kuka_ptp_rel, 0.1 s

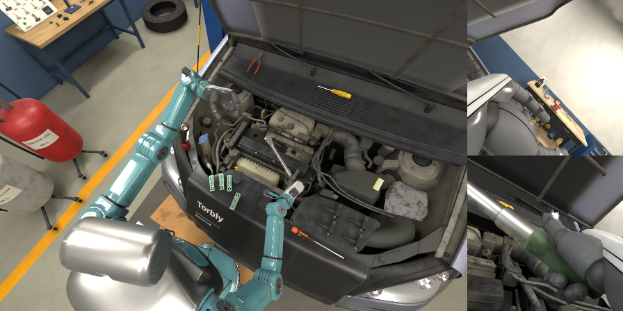R joints 31 18 -30 80 -25 -45 77, 657 -237 955, 59 7 -81, 75 -43 50, 0, tips 66 99 73, 22 36 74, 5 32 63. L joints 98 1 -2 23 97 -99 27, 532 39 1460, -73 -68 -1, -68 73 0, 25, tips 15 -19 124, 15 -74 125, 6 -43 74. Torso joints 397. Base. Camera 190 -252 2006, 37 31 -88, 55 -83 -7

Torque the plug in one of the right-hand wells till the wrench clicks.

R: PTP_REL {A1 0.24, A2 -0.54, A3 -0.19, A4 -0.47, A5 -0.49, A6 -0.07, A7 0.23}
L: PTP_REL {A1 -0.60, A2 0.04, A3 0.06, A4 1.19, A5 0.07, A6 0.04, A7 0.58}
L: GRIP(25.1)
SET_base({forward -0.1, left 0.4, turn_left -0.44})
